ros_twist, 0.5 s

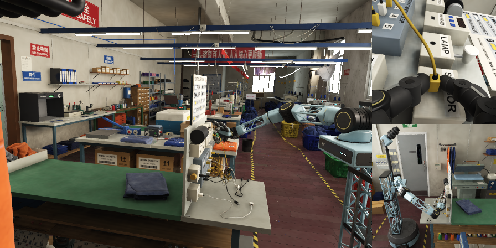R 743 -473 333, 58 81 8, -12 0 99, 7, tips 0 -16 175, 30 95 176, 0 14 178, -30 94 177. Base. Camera 876 1412 702, 4 -99 -15, -100 -5 3

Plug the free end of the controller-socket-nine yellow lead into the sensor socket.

twist: {linear: {x: 0.009, y: -0.002, z: 0.000}, angular: {x: 0.00, y: 0.00, z: 0.00}}
gripper: {position: 0.000}
thumb: {thumb_x: 0.000, thumb_y: 0.000, thumb_z: 0.000}
index: {index_x: 0.000, index_y: 0.000, index_z: 0.000}
middle: {middle_x: 0.000, middle_y: 0.000, middle_z: 0.000}
ring: {ring_x: 0.000, ring_y: 0.000, ring_z: 0.000}
cmd_vel: {linear: {x: 0.000, y: 0.000}, angular: {z: 0.000}}
